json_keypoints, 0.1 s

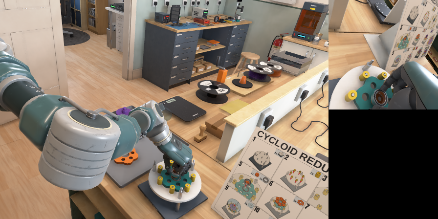R 427 -449 104, 1 1 -100, 58 -82 0, 15, tips 15 26 124, 15 68 125, 6 45 63, -10 42 56, -22 42 51. Base. Camera -46 -775 659, 65 56 -51, 70 -70 12
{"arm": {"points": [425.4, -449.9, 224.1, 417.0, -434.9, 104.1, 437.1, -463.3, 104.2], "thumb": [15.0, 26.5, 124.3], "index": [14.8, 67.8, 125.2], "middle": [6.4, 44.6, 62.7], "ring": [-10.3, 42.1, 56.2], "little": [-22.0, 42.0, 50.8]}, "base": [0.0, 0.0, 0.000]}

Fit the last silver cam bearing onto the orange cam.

{"arm": {"points": [425.0, -450.0, 227.3, 420.4, -441.0, 107.3, 432.1, -457.6, 107.3], "thumb": [16.2, 40.8, 120.7], "index": [16.9, 53.5, 121.3], "ring": [-10.5, 42.3, 56.1], "little": [-21.6, 42.0, 50.6]}}
